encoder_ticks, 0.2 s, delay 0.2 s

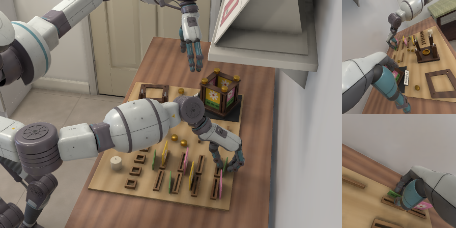R joints 133 5 -94 62 67 -62 52, 970 179 39, 5 3 -100, 98 20 6, 16, tips 21 40 153, 34 76 155, 9 76 155. L joints 24 102 25 98 125 -68 -33, 652 514 166, 0 -2 -100, -72 70 -1, 119, tips 21 14 152, 30 -130 154, 6 -130 154. Torso joints 285. Base. Camera 1351 -858 1114, -39 68 -62, 87 49 0
3556,2107,983,2749,2811,1338,2642,16,21,40,153,34,76,155,9,76,155,2320,3214,2327,3159,3465,1270,1670,119,21,14,152,30,-130,154,6,-130,154,285,0,0,2048

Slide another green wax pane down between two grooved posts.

3555,2106,983,2749,2810,1339,2641,5,21,46,153,34,70,155,9,71,155,2319,3214,2327,3159,3465,1270,1670,119,21,14,152,30,-130,154,6,-130,154,285,0,0,2048
